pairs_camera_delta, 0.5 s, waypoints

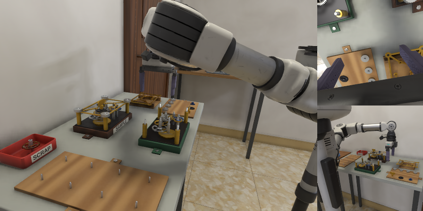R -6 -58 756, -5 95 32, -96 -14 26, 110. Base. Camera 294, 6 -94 -33

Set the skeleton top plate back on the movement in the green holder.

position x=-47 y=-8 z=+126 rotation rx=+0.3 ry=-0.1 rz=+0.3 | base forward=+0 left=+0 turn_left=+0.0
